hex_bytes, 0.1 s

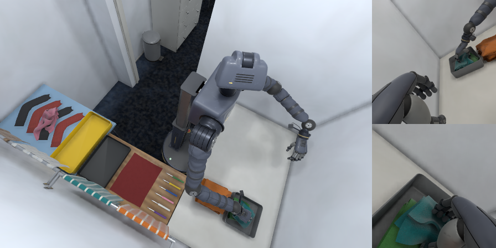R 542 1249 -134, 11 99 -5, 88 -12 -46, 65, tips 15 8 125, 21 88 126, 4 87 126, -13 83 123, -29 86 110. L 809 1007 229, -6 96 -27, 21 28 94, 48, tips 15 -16 124, 21 -79 125, 4 -78 125, -13 -79 121, -28 -81 109. Base. Camera 2085, 11 92 38, 99 -12 0

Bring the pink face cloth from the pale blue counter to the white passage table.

8097F57FC80580F8013C07FC8147FD8008008007FD7F17F5804810804800800800800800800800800800803800800800800800800800800800800800800800800800800800800
